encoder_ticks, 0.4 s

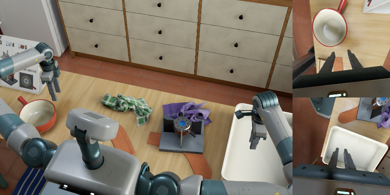R joints 126 83 -108 117 -78 104 -66, 434 -500 258, 0 0 -100, 98 20 0, 22. L joints 118 68 -122 103 -76 87 134, 519 471 164, -11 -4 -99, 97 23 -12, 52. Torso joints 673. Base. Camera -482 -419 1522, 61 25 -75, 32 -95 -5
3480,2988,822,3376,1162,3229,1293,22,3394,2822,660,3215,1185,3036,3572,52,673,0,0,2048

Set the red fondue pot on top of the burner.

3480,2987,822,3376,1162,3229,1293,22,3369,2865,657,3037,1171,3070,3467,52,673,0,0,2048
